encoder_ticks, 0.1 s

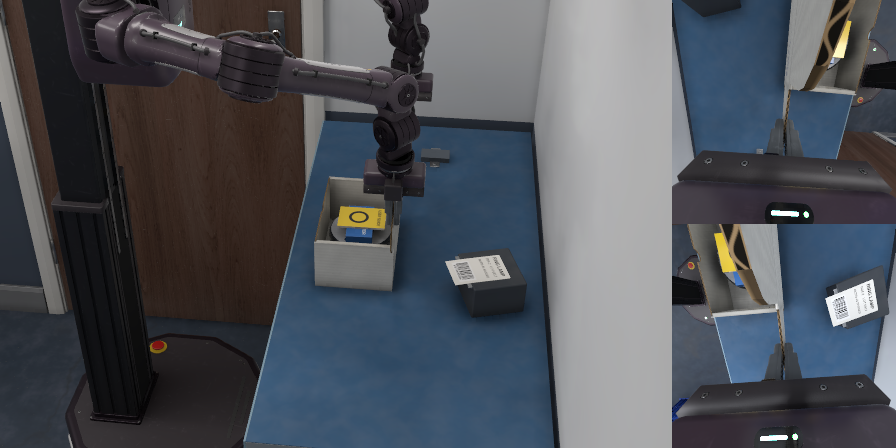R joints 94 31 -118 75 -62 13 47, 565 -189 226, 0 9 -100, 100 0 0, 2. L joints 91 26 -112 73 -65 10 50, 565 142 227, 0 -9 -100, -100 0 0, 2. Torso joints 910. Base. Camera 641 -1725 1351, -10 80 -60, 99 12 0
3121,2396,709,2906,1339,2198,2578,2,3086,2340,770,2884,1304,2165,2613,2,910,0,0,2048

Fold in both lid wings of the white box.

3120,2398,711,2910,1338,2196,2584,0,3086,2341,770,2884,1303,2165,2615,0,910,0,0,2048
